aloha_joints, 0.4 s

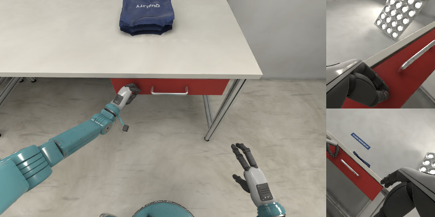R joints -10 62 -60 118 84 66 -53, 319 -246 722, 73 12 -67, 66 11 74, 96, tips 15 -12 123, 21 105 124, 4 106 125. L joints 44 22 -62 49 40 37 5, 652 123 699, 73 -43 -53, -46 27 -85, 0, tips 15 -40 124, 21 -51 125, 5 -47 123. Torso joints 220. Base. Head 0 56. Camera 176 0 1261, 56 0 -83, 0 -100 0
[0.767, 0.381, -1.076, 0.860, 0.705, 0.652, 0.094, 0.00, 0.015, -0.040, 0.124, 0.021, -0.051, 0.125, 0.005, -0.047, 0.123, -0.180, 1.082, -1.046, 2.065, 1.463, 1.146, -0.923, 1.00, 0.015, -0.012, 0.123, 0.021, 0.105, 0.124, 0.004, 0.106, 0.125, 0.220, 0.000, 0.000, 0.000, 0.001, 0.979]

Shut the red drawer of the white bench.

[0.740, 0.417, -1.083, 0.936, 0.755, 0.634, 0.043, 0.00, 0.015, -0.044, 0.122, 0.021, -0.049, 0.125, 0.004, -0.050, 0.125, -0.179, 1.082, -1.046, 2.065, 1.463, 1.146, -0.923, 1.00, 0.016, -0.012, 0.123, 0.021, 0.105, 0.125, 0.004, 0.106, 0.125, 0.220, 0.000, 0.000, 0.000, 0.001, 0.976]
